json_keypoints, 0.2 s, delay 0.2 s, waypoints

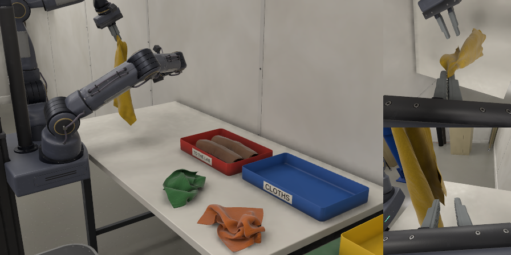R 504 57 1058, -34 85 -41, 93 37 -1, 26. L 443 130 1231, 39 0 -92, -92 1 -39, 2. Base. Camera -387 -1705 1504, 52 79 -33, 83 -55 -2
{"right": {"points": [544.7, -44.4, 1107.1, 482.4, 48.6, 1057.9, 525.6, 65.7, 1057.6]}, "left": {"points": [396.5, 129.8, 1341.9, 433.1, 130.2, 1227.1, 453.2, 130.1, 1235.6]}, "base": [0.0, 0.0, 0.000]}

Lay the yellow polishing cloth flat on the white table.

{"right": {"points": [539.1, -38.2, 1103.8, 477.0, 54.9, 1054.6, 520.2, 72.0, 1054.4]}, "left": {"points": [396.3, 129.2, 1342.0, 433.7, 129.7, 1227.6, 452.4, 129.5, 1235.4]}, "base": [0.0, -0.3, 0.000]}
